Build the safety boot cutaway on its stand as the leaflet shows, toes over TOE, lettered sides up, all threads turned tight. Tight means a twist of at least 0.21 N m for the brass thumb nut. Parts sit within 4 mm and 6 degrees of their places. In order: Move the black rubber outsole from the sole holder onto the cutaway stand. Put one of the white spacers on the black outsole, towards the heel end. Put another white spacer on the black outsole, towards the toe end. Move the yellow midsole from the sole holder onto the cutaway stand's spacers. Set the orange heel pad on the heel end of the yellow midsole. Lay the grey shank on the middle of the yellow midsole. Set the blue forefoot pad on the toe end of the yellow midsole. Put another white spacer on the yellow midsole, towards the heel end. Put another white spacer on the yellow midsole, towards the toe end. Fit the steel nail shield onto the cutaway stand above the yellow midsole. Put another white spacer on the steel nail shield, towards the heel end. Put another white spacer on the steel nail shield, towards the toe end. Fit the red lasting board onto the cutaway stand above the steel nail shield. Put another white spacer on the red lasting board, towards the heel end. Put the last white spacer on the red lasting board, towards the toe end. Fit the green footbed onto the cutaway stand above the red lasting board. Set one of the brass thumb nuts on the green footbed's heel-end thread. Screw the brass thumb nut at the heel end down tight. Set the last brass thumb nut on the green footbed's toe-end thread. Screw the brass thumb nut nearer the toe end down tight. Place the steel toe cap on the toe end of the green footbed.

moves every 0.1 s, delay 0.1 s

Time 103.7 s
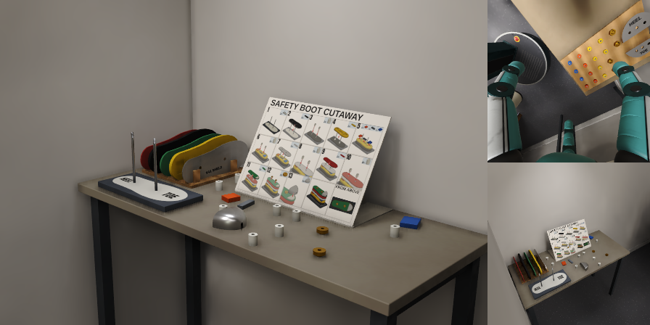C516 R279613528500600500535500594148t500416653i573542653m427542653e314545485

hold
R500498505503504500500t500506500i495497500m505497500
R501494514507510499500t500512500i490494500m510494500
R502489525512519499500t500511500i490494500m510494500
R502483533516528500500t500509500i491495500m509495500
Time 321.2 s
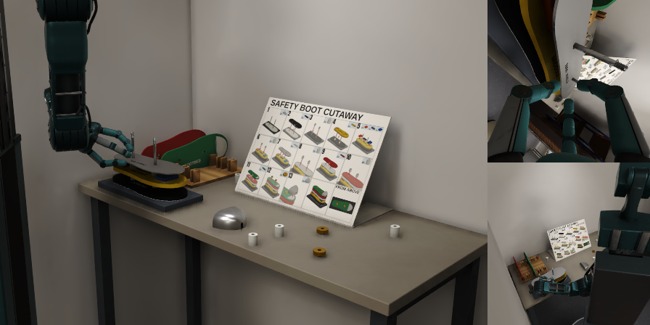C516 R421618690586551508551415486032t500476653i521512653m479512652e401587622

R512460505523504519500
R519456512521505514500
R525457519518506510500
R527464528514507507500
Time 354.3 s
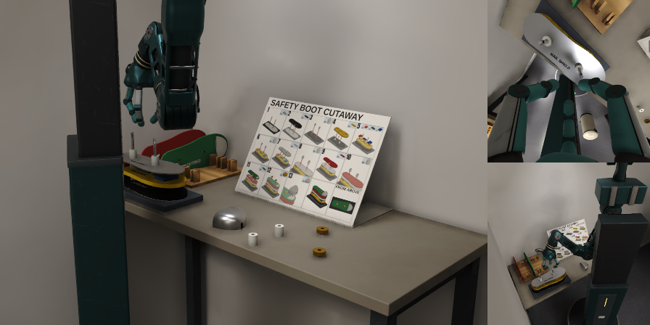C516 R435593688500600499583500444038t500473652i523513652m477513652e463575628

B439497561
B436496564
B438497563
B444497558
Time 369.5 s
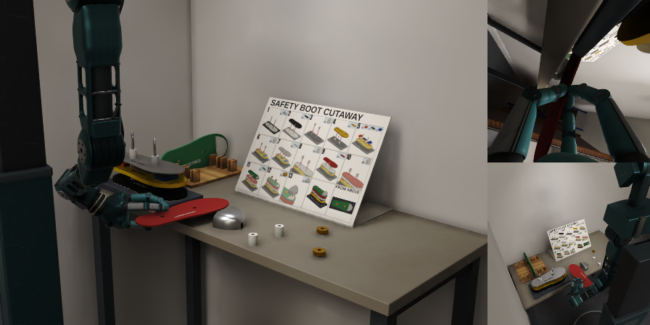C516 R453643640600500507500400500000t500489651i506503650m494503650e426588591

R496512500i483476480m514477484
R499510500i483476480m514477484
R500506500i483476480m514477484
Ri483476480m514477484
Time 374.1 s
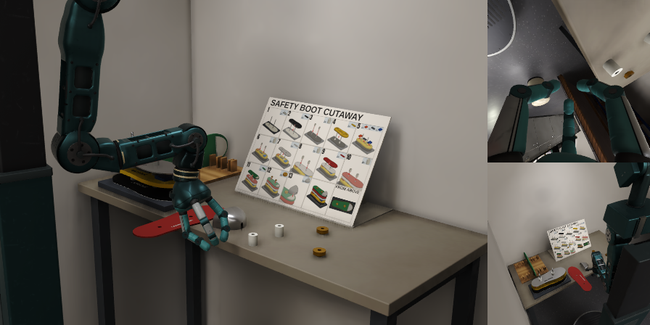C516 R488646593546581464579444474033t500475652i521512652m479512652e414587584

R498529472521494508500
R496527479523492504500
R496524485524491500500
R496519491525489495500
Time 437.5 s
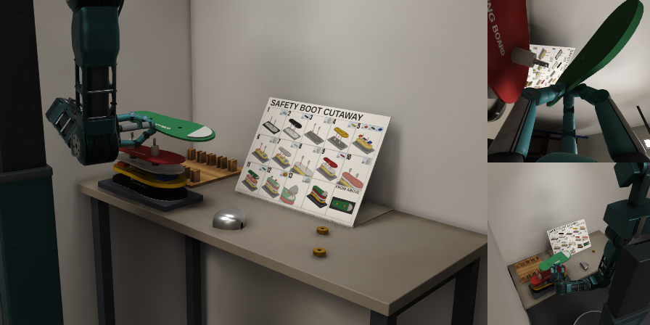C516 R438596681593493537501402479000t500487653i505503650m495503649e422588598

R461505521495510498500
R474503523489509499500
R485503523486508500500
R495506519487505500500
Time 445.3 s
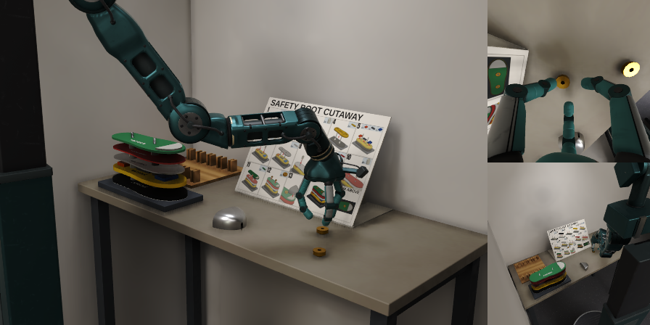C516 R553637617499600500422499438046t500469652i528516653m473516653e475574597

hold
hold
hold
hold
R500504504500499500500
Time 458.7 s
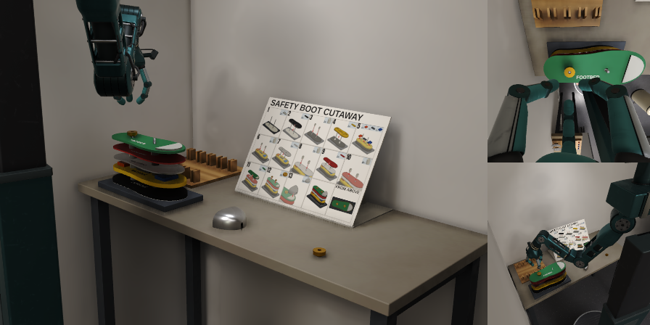C516 R423582708500600500526500403037t500473652i524514652m477513652e427556633

R500509497499475497500t500508500m507496500
R500512497499468496500t500504499i494497498m506497498
R499516498498461496500t500501500i499500500m501499500
R499517499498458496500i499500500m501500500
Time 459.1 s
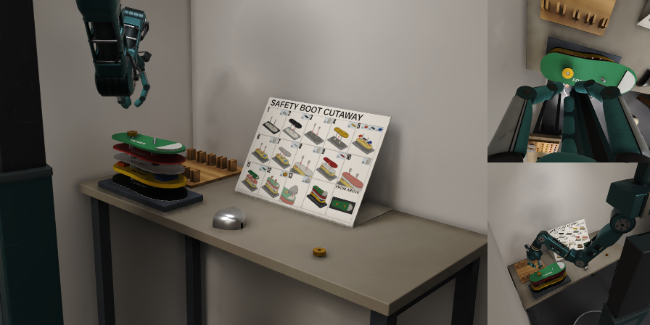C516 R423585707505600499555497416020t500482652i516509652m484509652e428556633

R500516500498457498500t500506498i493496497m508496497
R501515501498457499500t500501500i500500501m501500500
R502513502498457501500t500501500i499500500m501499500
R502511502498458503500t500506498i494496497m507496497
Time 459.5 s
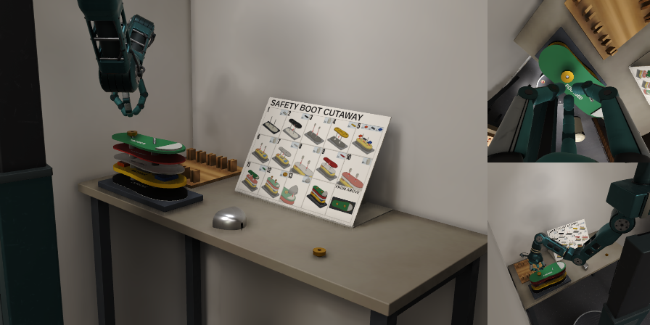C516 R423592707509600501592492462012t500485651i513507650m488507650e430553637

R501509501498463505500t500499500i500500501m499500500
R500508501498469506500t500505498i494496497m506497497
R501510501498479505500t500497502i503502503m495503503
R501511501499488503500
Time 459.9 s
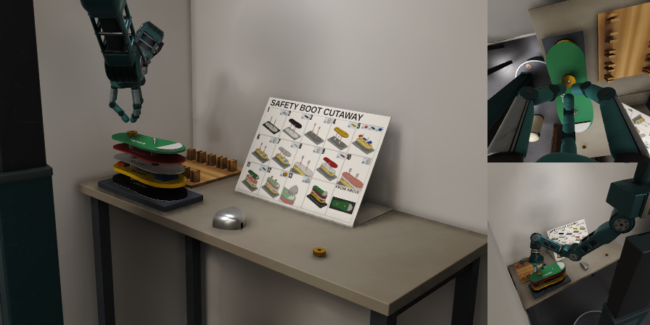C516 R423596707503600501599497514009t500486651i511506651m490506650e433548644

R501509500500495501500
R500504500500498500500m498501501
R500501499
hold
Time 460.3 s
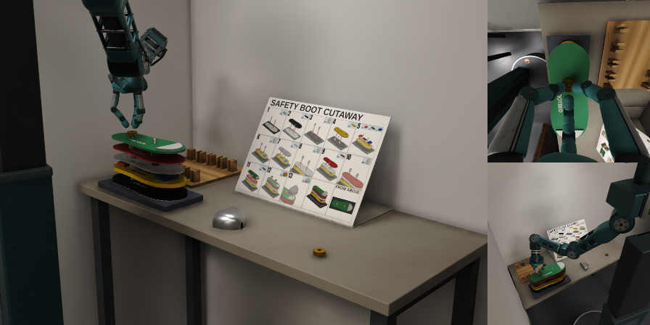C516 R423599708500600500597500525014t500485652i513508653m487508652e433546646

hold
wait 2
R500504500500497500500
R501507500500495500500
R501510500500496500500
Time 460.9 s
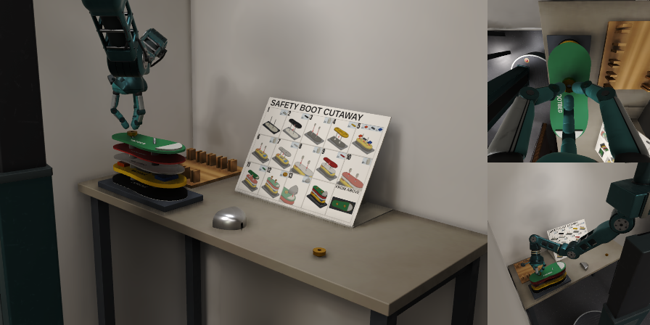C516 R423601707500600500596500528014t500485652i513508653m486508652e433546647

R500511500500502500500
R500508500500523500500
R500507499500545500500i502501501
R500506498499557501500t500499500
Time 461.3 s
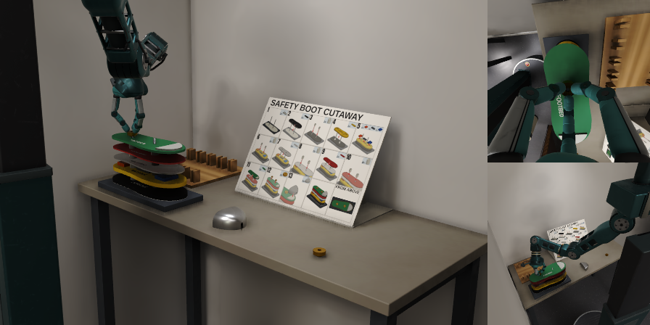C516 R424603708500600501599500510014t500485652i512507651m485508653e433547646

R500506498499560501500i503502502
R499506499499560501500i504502502m501499500
R499506499500561500500
R499506499500561500500m502499500
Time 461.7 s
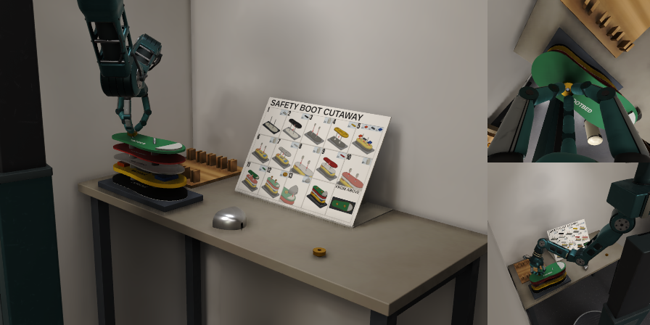C516 R424603708500600500575500434014t500484652i512507651m485508653e432556633

R498505499500553501500i505503503
R499501500500514501500
R499497500500471500500i505503503
R500496500500446500500i505503503
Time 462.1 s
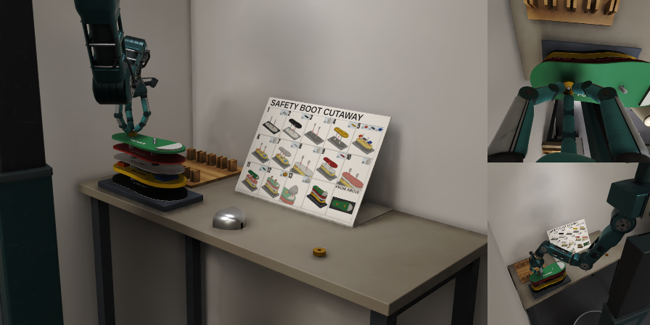C516 R423602707500600500540500408015t500484652i513508652m487508653e428559627

R501497501500440500500i503502502m499500500
R501498500500440501500i498499499
R500499500500440501500
R500499501500441501500i497498498
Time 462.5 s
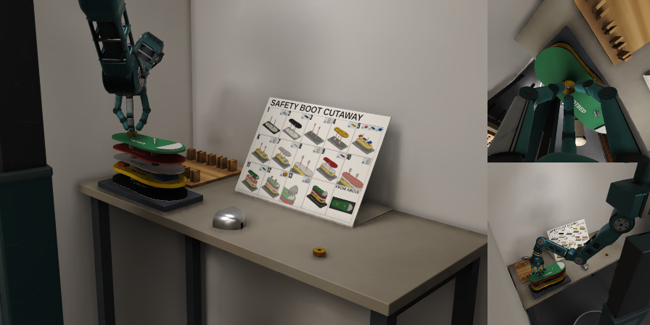C516 R424602707501600500591499458017t500484652i517510654m487508653e432554635

R499500501500445500500
R499505501500464500500
R500509500500489500500
R501508499500521500500
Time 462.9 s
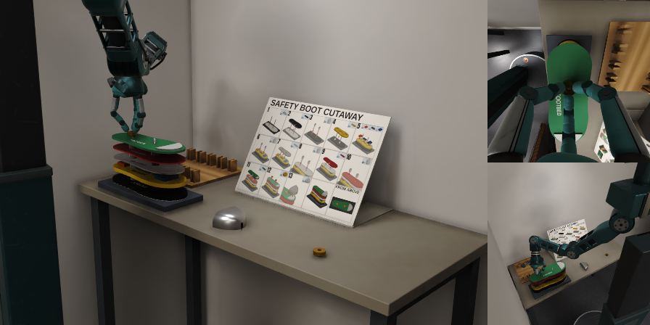C516 R423602708500600500596500528016t500484652i514508652m486508653e433546647

R500507500500545500500
R499506500500558501500
R499506500500560501500m498501502
R499506500500561500500
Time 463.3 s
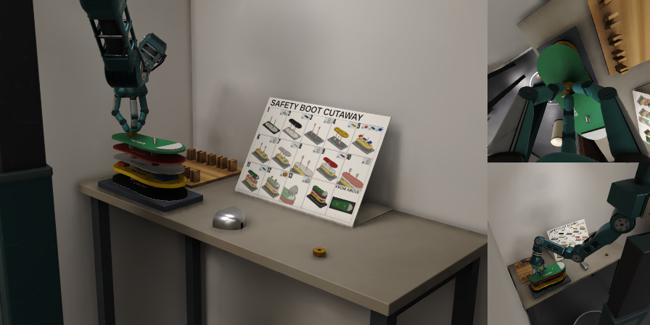C516 R424603707500600500596500470015t500484652i514508652m488507651e433551639

R499506500500561500500
R499506500501561500500
R500505501501553500500m497502503
R500501501501515500500t500501500
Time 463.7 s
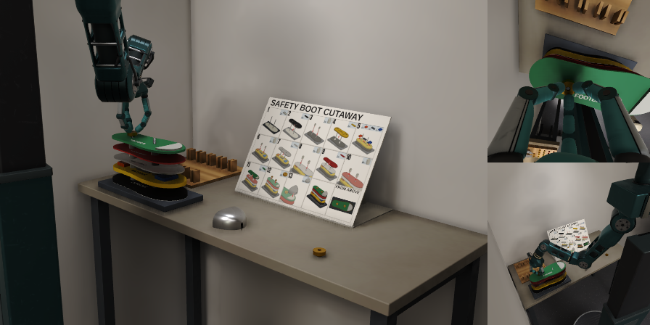C516 R423603707500600499543499410015t500484652i514508652m488507651e429558629

R500497501501472500500i499499500m496502503
R501496501501447500500
R501497501501441501500m499501501
R501498500501441501500t500499500m501499499
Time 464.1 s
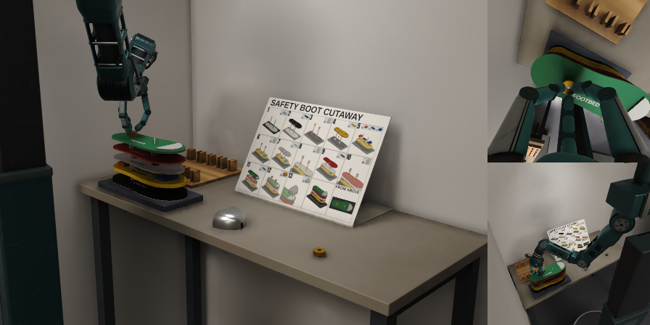C516 R423602707500600499573499432016t500485652i513508652m485509654e430558630

R500499500501441500500i501500500
R500499501501440500500
R499500502500444500500
R499505501500464501500
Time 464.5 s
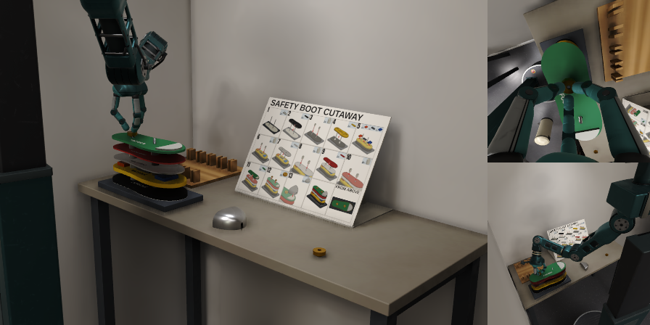C516 R424602707500600501600500509016t500484652i514508652m486508653e433550641

R500509500500489500500
R501508499500521500500
R501508499499545500500
R500507500499558500500
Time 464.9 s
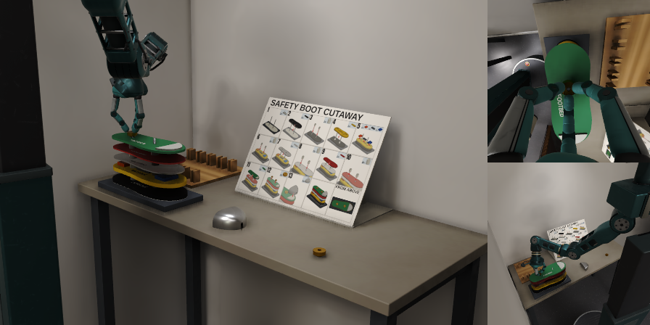C516 R423603708500600501598500520015t500484652i514508652m487508652e433547645

R500507500499561500500i500500501
R500507499500562500500
R500507499501561501500
R500507499501561501500
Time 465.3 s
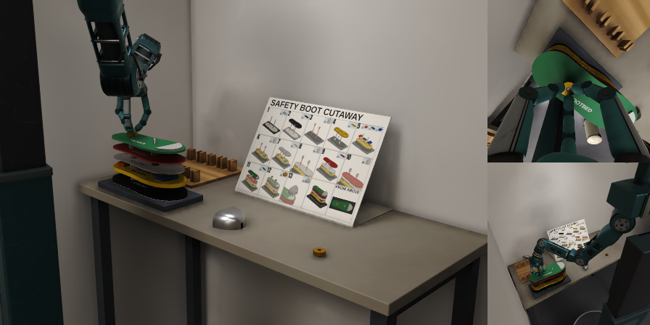C516 R424603708501600500575499434015t500484652i513507652m487508652e431556633

R499506499500553501500
R499502499500515500500i502501501
R499498499500472500500i502501502m499501502
R500497500501447500500
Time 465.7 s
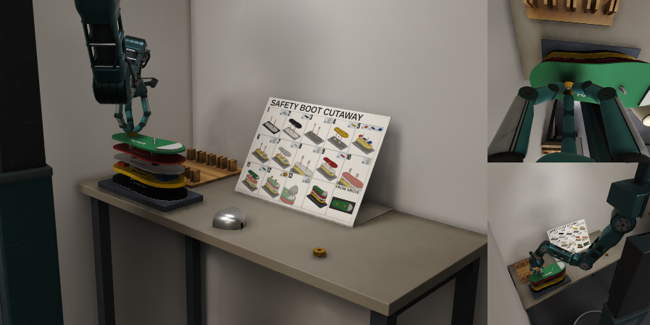C516 R423603707500600499535500406014t500484652i513508652m487507652e428559627

R501497502501441501500m499500500
R501498501501441501500i500500499m501500499
R500498501501441501500i499499499
R500499501500440500500
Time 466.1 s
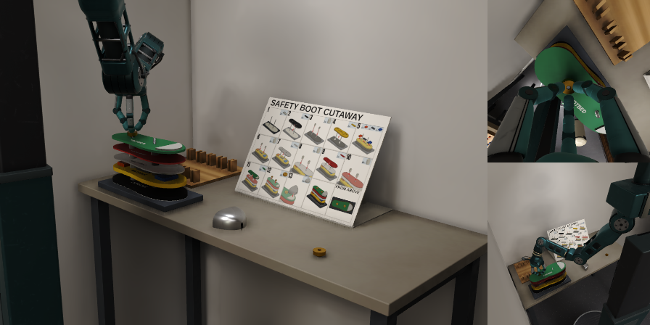C516 R423602707500600500591500458016t500484652i515508653m486508653e432554635

R500500501500444500500
R499505500500464501500
R500510500500489501500
R500508500500521500500
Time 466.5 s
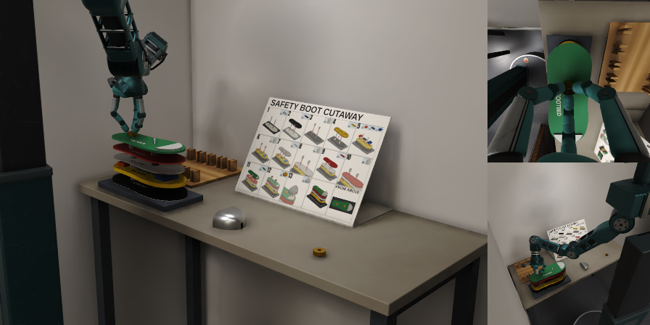C516 R423603708499600500596501530015t500484652i514508652m486508652e433546647

R501508499500545499500
R500508499499558500500
R500508499499561501500
R500507499499561501500i501501501
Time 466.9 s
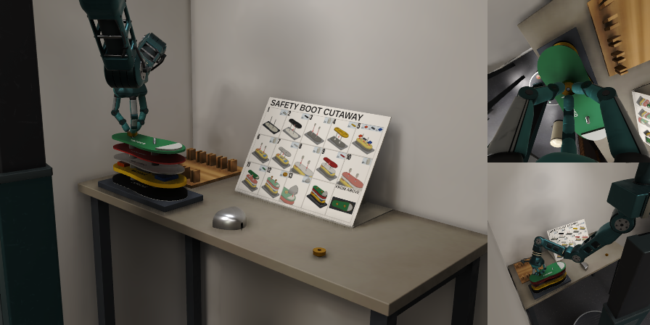C516 R423603708500600500596500471015t500484652i513507652m487508652e433552639

R500507499500561500500
R500507499500561500500
R499507499501558500500i502501501
R499507500501538501500m499500501
